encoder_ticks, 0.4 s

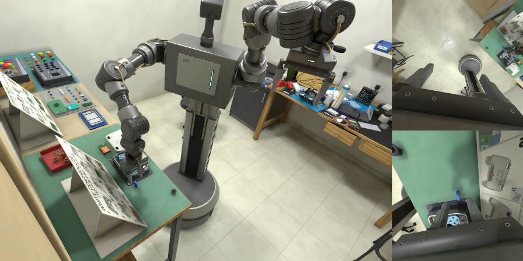R joints 94 2 -122 74 -60 12 -82, 573 -78 64, 0 0 -100, 91 -41 0, 42. L joints 146 -6 141 61 -80 114 69, 481 412 617, 0 0 -100, 0 -100 0, 110. Torso joints 814. Camera 1126 328 914, -74 -21 -63, -37 92 12
3116,2076,656,2891,1368,2189,1118,42,3712,1985,3657,2739,1134,3350,2834,110,814

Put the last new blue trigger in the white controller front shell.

3112,2070,661,2876,1366,2188,1138,42,3712,1985,3657,2739,1134,3350,2834,110,814
